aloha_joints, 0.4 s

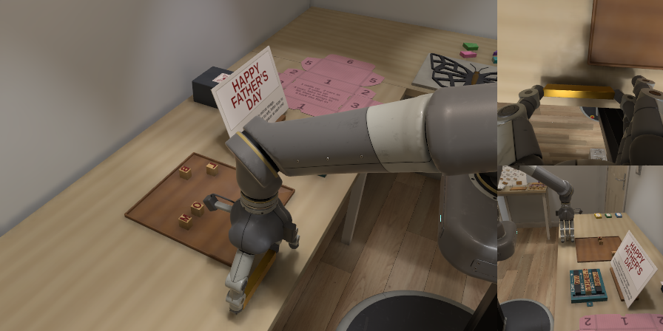R joints -87 55 -71 119 45 70 59, 456 244 46, 0 0 -100, -14 -99 0, 126, tips 0 -78 176, 30 99 175, 0 72 178, -30 99 175. Torso joints 693. Camera 294 713 697, 28 -73 -63, -93 -36 0
[-1.510, 0.963, -1.236, 2.074, 0.794, 1.216, 1.038, 0.83, 0.000, -0.078, 0.176, 0.030, 0.099, 0.175, 0.000, 0.072, 0.178, -0.030, 0.099, 0.175, 0.693]

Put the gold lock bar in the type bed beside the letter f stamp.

[-1.534, 0.858, -1.333, 2.098, 0.653, 1.253, 0.960, 0.73, 0.000, -0.070, 0.178, 0.030, 0.099, 0.175, 0.000, 0.058, 0.179, -0.030, 0.099, 0.175, 0.694]
